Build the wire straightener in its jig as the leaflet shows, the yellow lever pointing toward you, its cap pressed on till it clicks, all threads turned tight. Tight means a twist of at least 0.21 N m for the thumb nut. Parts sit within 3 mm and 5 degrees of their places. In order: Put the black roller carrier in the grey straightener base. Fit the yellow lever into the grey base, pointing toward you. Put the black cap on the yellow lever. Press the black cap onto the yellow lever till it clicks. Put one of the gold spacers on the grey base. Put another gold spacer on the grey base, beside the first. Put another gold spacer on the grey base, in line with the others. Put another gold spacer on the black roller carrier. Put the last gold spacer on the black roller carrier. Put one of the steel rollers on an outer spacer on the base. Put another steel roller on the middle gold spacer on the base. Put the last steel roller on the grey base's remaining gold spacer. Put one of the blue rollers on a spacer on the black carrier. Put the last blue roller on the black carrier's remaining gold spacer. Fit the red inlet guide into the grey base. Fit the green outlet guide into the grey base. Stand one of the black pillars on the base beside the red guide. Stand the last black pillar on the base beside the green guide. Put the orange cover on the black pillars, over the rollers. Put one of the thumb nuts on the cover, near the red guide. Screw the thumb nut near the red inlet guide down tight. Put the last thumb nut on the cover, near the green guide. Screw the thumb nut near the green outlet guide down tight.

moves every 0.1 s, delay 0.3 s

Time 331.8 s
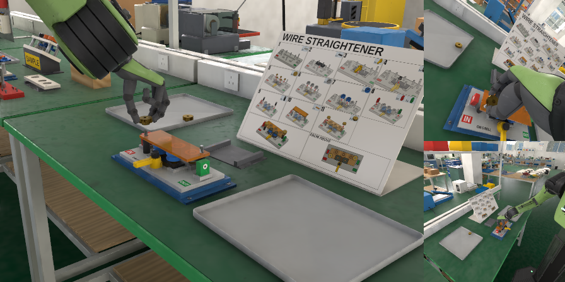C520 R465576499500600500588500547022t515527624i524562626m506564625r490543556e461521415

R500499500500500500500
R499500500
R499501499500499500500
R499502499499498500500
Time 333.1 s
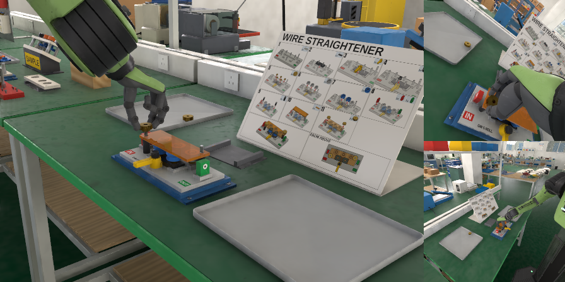C520 R465580499500600500582500557022t515527624i524562626m506564625r490543556e461519413

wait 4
R499500500
hold
hold
R500500500500507501500
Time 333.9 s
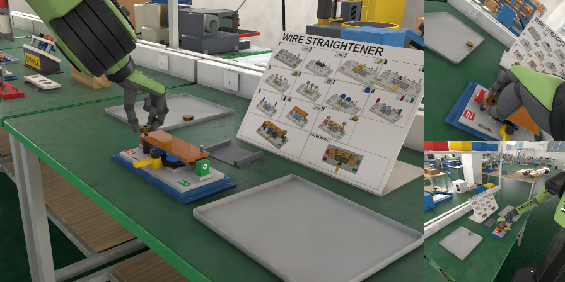C520 R465581499499600500581501558022t515527624i524562626m506564625r490543556e461519412

R500500500500515503500
R500500500499518503500
R501500500499518503500
R501500500499518503500
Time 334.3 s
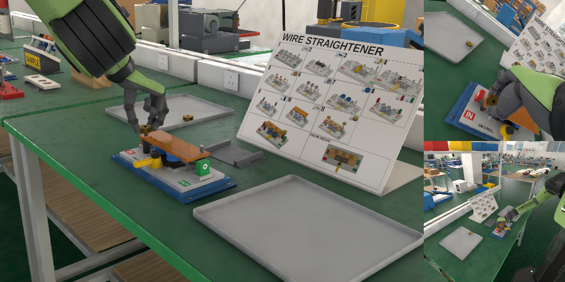C520 R465581499499600500582501558021t515527624i524562626m506565625r490543556e460520413

R500499500499517502500
R500499499499511501500
hold
hold
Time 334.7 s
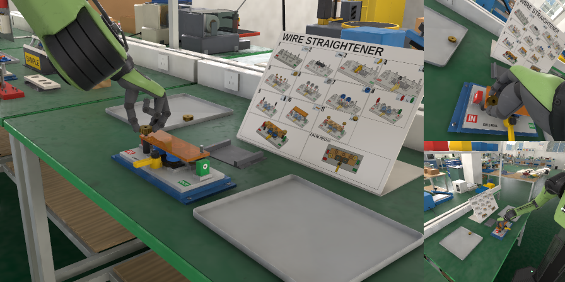C520 R465581499495600500594505535021t515527624i524562626m506565625r490543556e456526417

R499499499t502514496i499493498m499494498
R499498500t501505499i500498499m500498499
Rt500499500i500501500m500501500
Rt499498500i499502500m500502500
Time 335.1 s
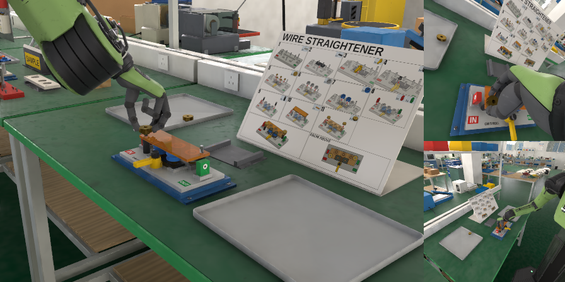C520 R465581499493600500597506522021t515527624i524562626m507565625r490543556e455528419

Rt499497500i499503500m500503500
Rt500496500i500504500m500504500
Rt500492500i500513499m500509500r500498504
Rt500495500i500511500m500507500r500499505
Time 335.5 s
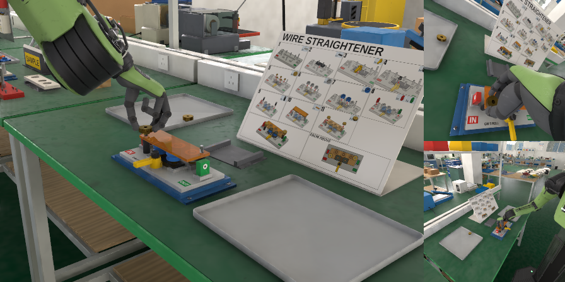C520 R465581499494600500597506523025t515525625i524564626m506566626r490543556e455528419

Ri500506500r500499505
Rr500499505
R499501499500495500500r500499505
R499502499500488499500r500499504
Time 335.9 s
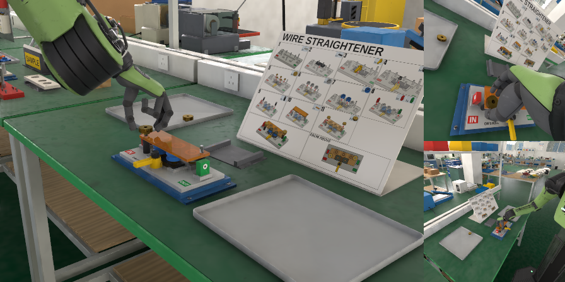C520 R465580499494600500597506523039t515519625i524573625m506573626r490542558e454528419

R499501499500484498500
R499500500501482497500
R498500502501484498500
R495500505501487499500
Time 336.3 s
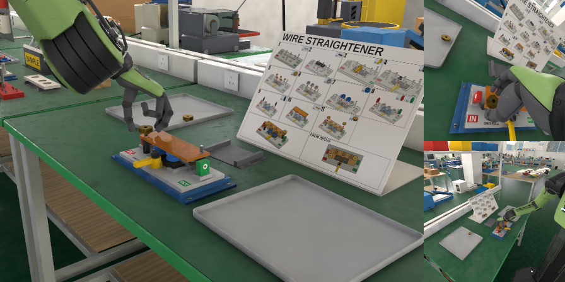C520 R465581499494600500595506530043t515518625i524575626m506575626r490540565e455526418

R493499507500489499500
R493499508500490499500
R488499506501491500500
R481499501500492502500
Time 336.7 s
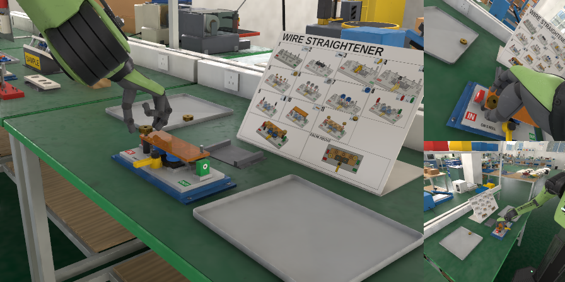C520 R464581500497600500586503551043t515518625i524575626m506575626r490540566e458523414

R487499491
R503500480500500500500
R516501474500503499500
R524503470499505499500m498495499
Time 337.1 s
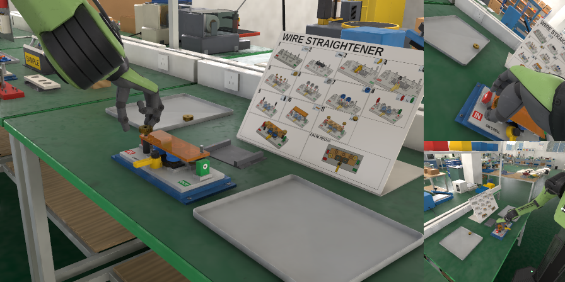C520 R459581502497600499578503562043t515518625i524575626m506575626r490540566e456525414

R521502481500505498500m498489498
R513501501500504498500i497492499
R499500521m500499500
R486500531500499500500i500499500
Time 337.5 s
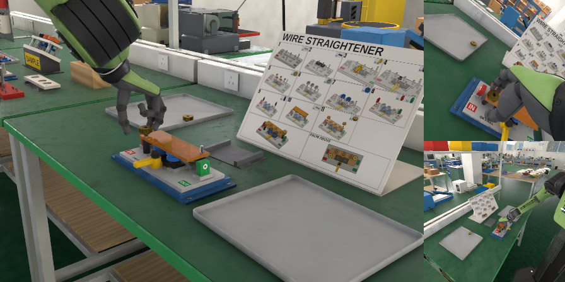C520 R463580494498600500579502561048t515518625i526582626m507579626r490540566e464513409

R478499525499496502500m500501500
R475498511499494503500m500501500
R486499493
R504500479500500500500
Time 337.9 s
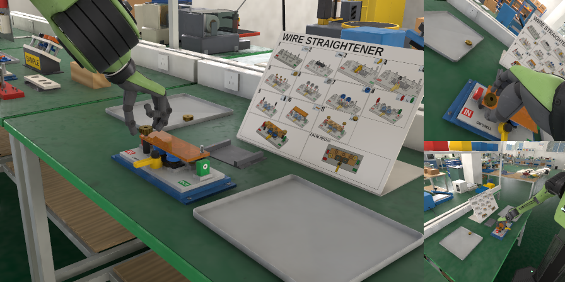C520 R464581499499600500581501559042t515518625i523575625m506574625r490540566e460520412

R518501473500503499500
R524502470499505499500
R520502481500504499500m498489499
R513501501500504498500m500495499
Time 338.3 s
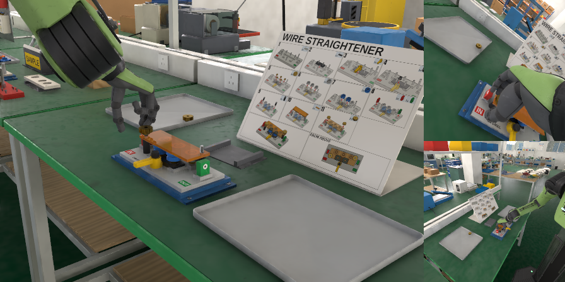C520 R459580499497600500578502563044t515518625i524575626m508580626r490540566e458522411

R500500521501502499500i499495499m500499500
R486500531500499500500i500499500m500501500
R478499525499496502500
R475498511499494503500i500501500m500501500
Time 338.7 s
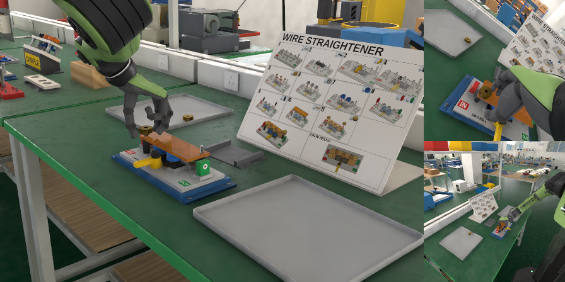C520 R467581493499600500581501559042t515518625i524576626m506574625r490540566e466512409

R486499492
R503500479500501500500
R517501473500504499500
R524503470499504498500
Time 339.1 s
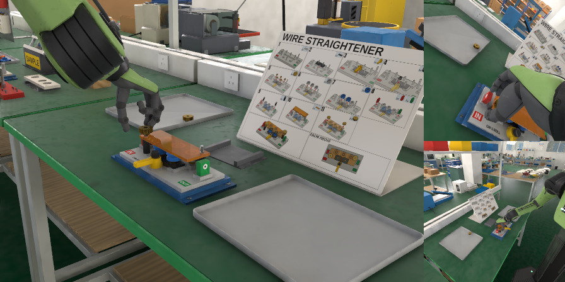C520 R459581503497600499578503562042t515518625i524575626m506575625r490540566e455525414

R521502481500504498500m498489498
R513501501500504498500i498492500
R499500521501502499500i499496500m500499500
R486500531500499500500i500499500m500501501
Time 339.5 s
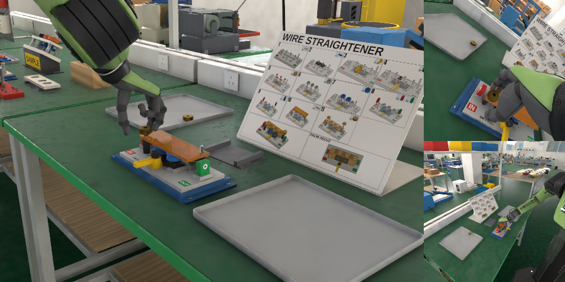C520 R464581494498600500579502561047t515518625i526582626m507579626r490540566e464514409

R478499525499496502500
R475498511499494503500i500501500m500501500
R486499493
R504500479500500500500
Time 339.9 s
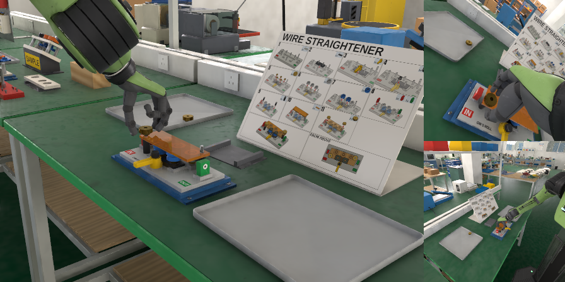C520 R466581497499600500581501558041t515518625i524575625m506574625r490540566e460520412

R517501473500503499500
R524502470499505499500
R521502481500504499500m498489499
R513501501500503498500i498492499
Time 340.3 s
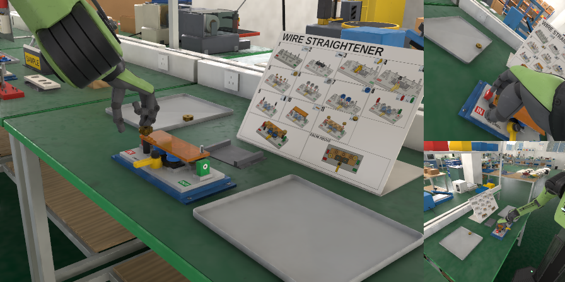C520 R459580499497600500578502563045t515518625i524575625m508580626r490540566e457522411

R499499521m500499500
R486500531500499500500i500499500
R478499525499497502500
R475499510499495503500m500501500
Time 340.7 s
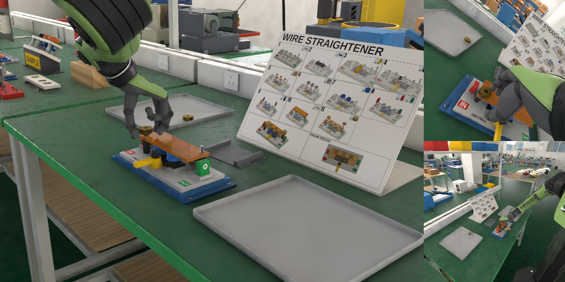C520 R467581492499600500580501560043t515518625i524577626m506575625r490540566e466512409

R486499493
R504500479500500500500
R517501473500503499500
R524502470499504499500
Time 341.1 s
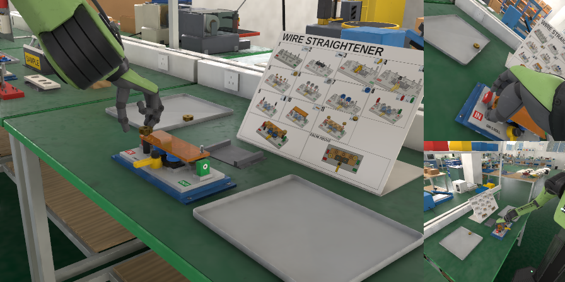C520 R459581502497600499578503562042t515518625i524575625m506575625r490540566e455525414

R521501482500504498500m498489498
R513501501501504498500m500495499
R499500520501502499500i499496500m500499500
R486500530500499500500i500499500m500501500
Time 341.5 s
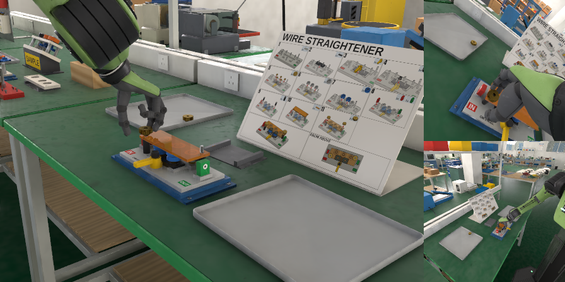C520 R464581494498600499579502561047t515518625i526582626m506579626r490540566e464514409

R478499525499496502500m500501500
R475499511499495503500i500501500
R481499501499495502500
R491499498
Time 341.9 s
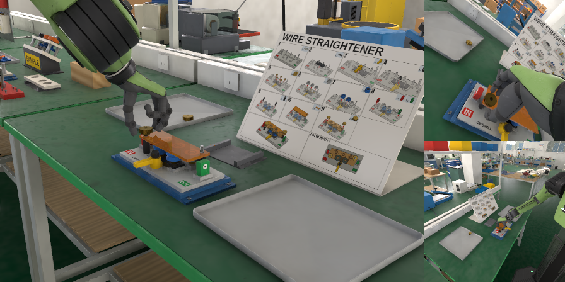C520 R464581499499600500581501559042t515518625i524574625m506574625r490540566e460520412

hold
hold
hold
hold
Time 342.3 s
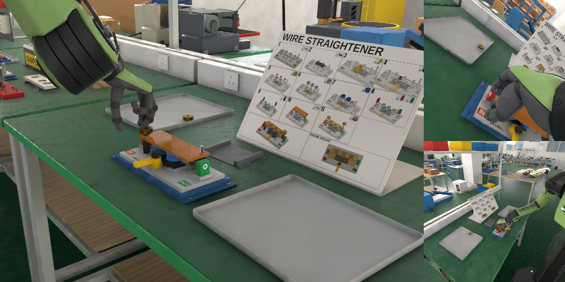C520 R457581502497600499577504564042t515518625i524575625m506575625r490540566e454526413

hold
R499500499
hold
hold
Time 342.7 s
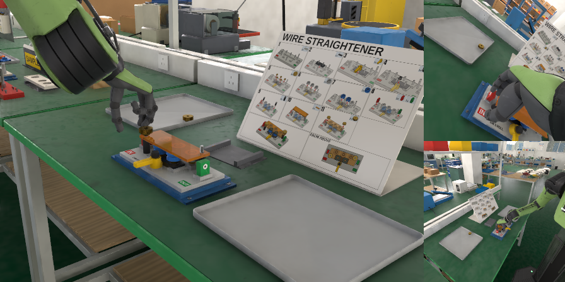C520 R457581502496600499577504564042t515518625i524575625m506575625r490540566e454526413

R501500498
R508500488500502499500
R516501478500504499500
R522502472500504499500
R524502472500504499500
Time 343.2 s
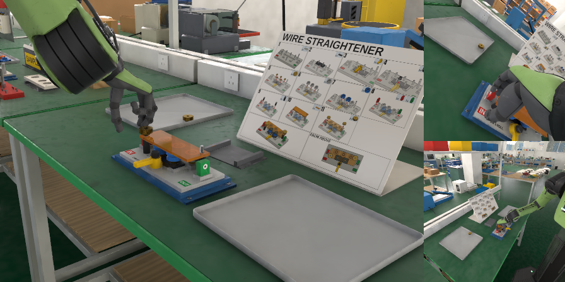C520 R457581502496600499577504564042t515518625i524575625m506575625r490540566e454525413

R518501488500504498500m499490499
R508500510i498492499m500498500
R493500527
R481500531499498501500i500499500
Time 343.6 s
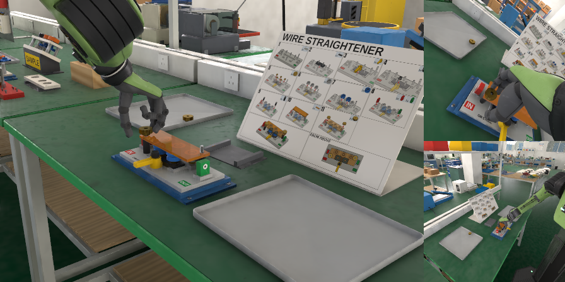C520 R465581493498600500580502561046t515518625i525582626m506577625r490540566e465512408

R475499520499495502500i500501500m500501500
R478498503499495502500
R493499486500498501500
R510500476500502500500
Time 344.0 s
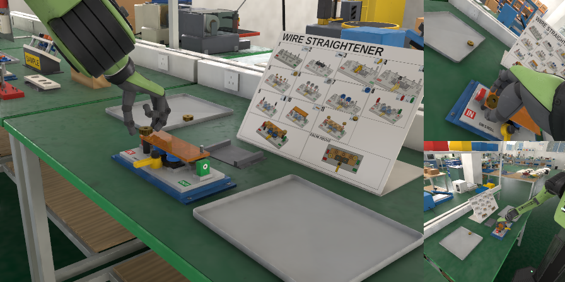C520 R463582501499600500580501560042t515518625i523574625m506575625r490540566e459522413

R521502472500504499500
R524502472499504499500m498491499
R518502488500504498500i499495500m499490498
R508500510i499491500m500497500
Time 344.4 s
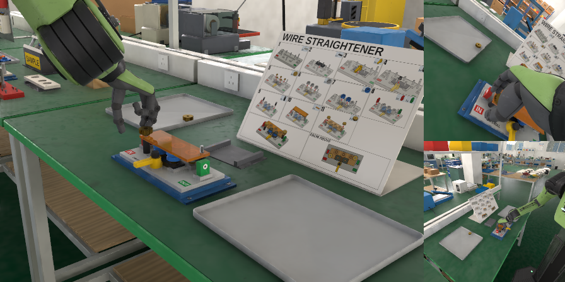C520 R459581498497600500578503563046t515518625i523575625m508583626r490540566e458521410

R494500526i500498500m500501500
R482500530499498501500
R476499520499495502500
R477498504499494503500
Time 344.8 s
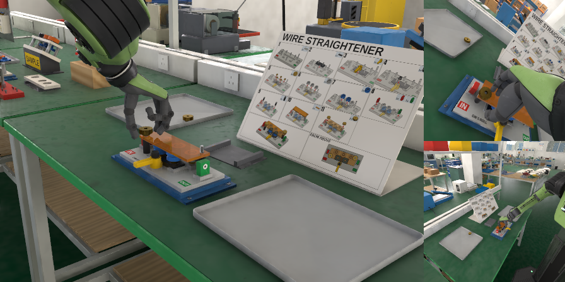C520 R467581494499600500581501559041t515518625i524575625m506574625r490540566e465513409

R493499486500498501500
R510501475500502500500
R521502472500504499500
R524502473499505499500m498491499
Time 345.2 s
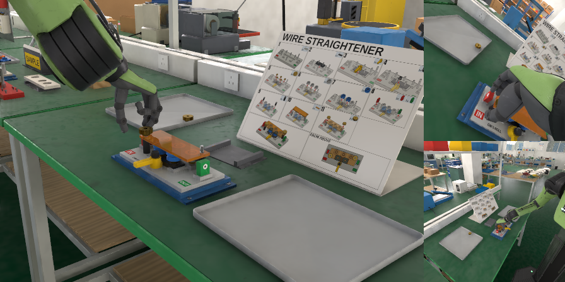C520 R460581502497600499578503562042t515518625i524575625m506576625r490540566e455525413

R518502488500504498500m498489499
R508500509501503498500i498492500m500497500
R494500526501500499500m500501500
R482500531499498501500i500499500
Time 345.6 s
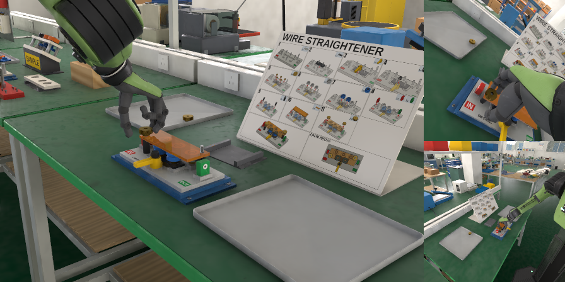C520 R465581493498600499580502560047t515518625i525582626m507577625r490540566e465513408

R476499520499496502500i500501500m500501500
R477498504499495503500
R493499486500498501500
R510500476500502500500
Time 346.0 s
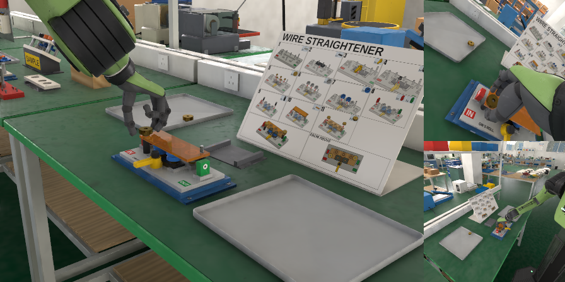C520 R464582500499600500580501560042t515518625i523574626m506575625r490540566e459521413

R521502471500503499500
R524502472499504499500m498491499
R518502488500504498500m499490498
R508500510501503498500i498491499m500498499
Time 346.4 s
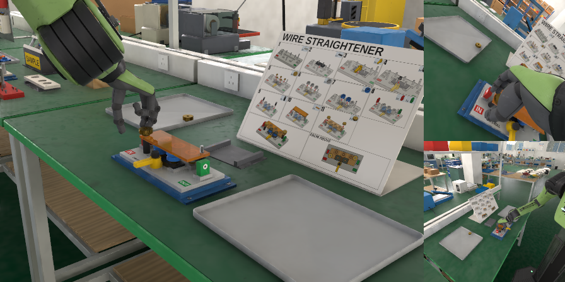C520 R460581498497600500578503563046t515518625i523575626m508583627r490540566e458521410

R493500526500501499500i500498500
R482500531499498501500
R476499520499495502500
R478498503500495503500
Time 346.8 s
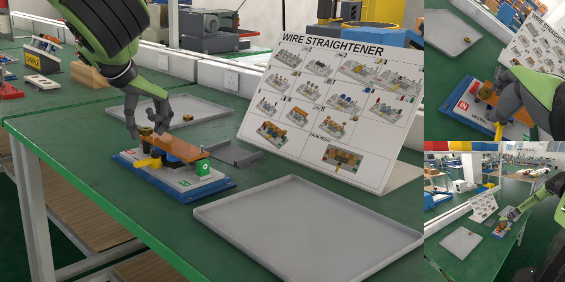C520 R467582494499600500581501559042t515518625i523575625m506574625r490540566e465513409

R493499486500498501500
R510500476500502500500
R521502472499504499500m499499500
R524503472499504499500m497491499
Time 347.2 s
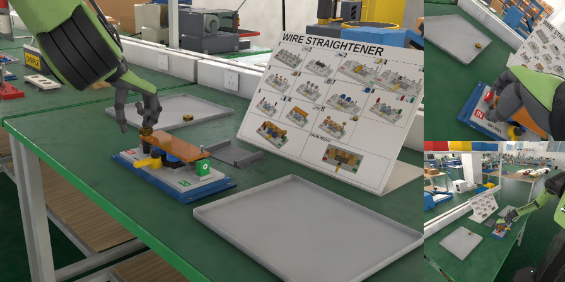C520 R459581502497600499578503563042t515518625i524575626m506575625r490540566e455525413

R518502488500504498500m498490499
R508500509501503498500i498492499m500497500
R493500526500501499500m500501500
R482500530499498501500i500500499
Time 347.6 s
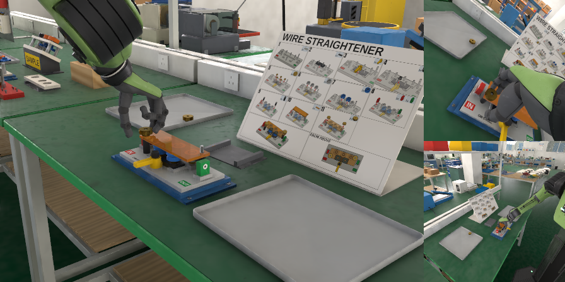C520 R465582493498600499579502561046t515518625i525582626m506577625r490540566e465512408

R476499520499495502500i500501500m500501500
R478498504500495503500
R493499487500498501500
R510500476500502500500
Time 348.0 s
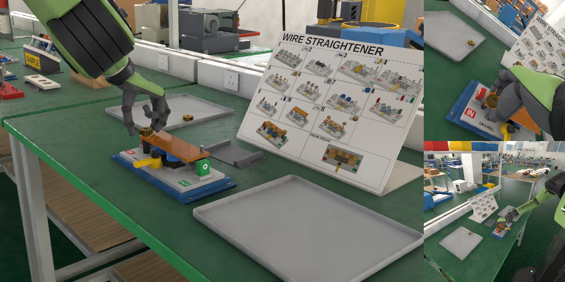C520 R463582500498600499580502560042t515518625i523574625m506575625r490540566e458522413

R521502471499504499500m500499500
R524503472499504499500m498491499
R518502488500504498500m499490498
R509500509501503498500i498491500m500497500
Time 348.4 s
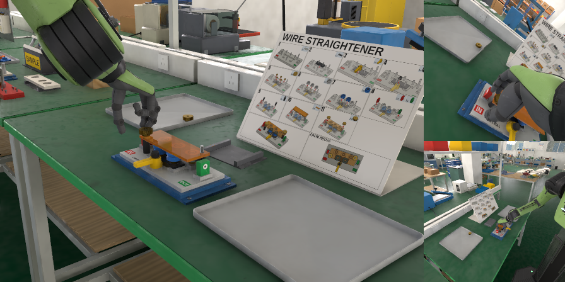C520 R460581498497600500578503563046t515518625i524575625m508583626r490540566e458521410

R498500520i500498500m500501500
R492501519500501500500
R493501511
R498500503500500500500
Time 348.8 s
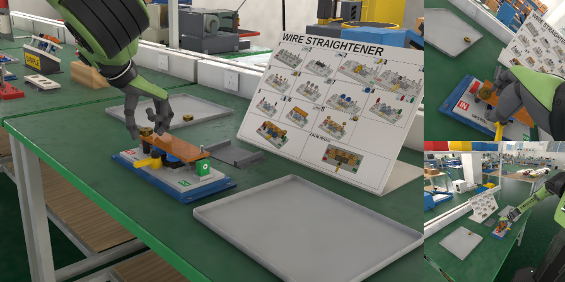C520 R467582494499600500581501559042t515518625i523575625m506574625r490540566e465513409

hold
hold
hold
hold
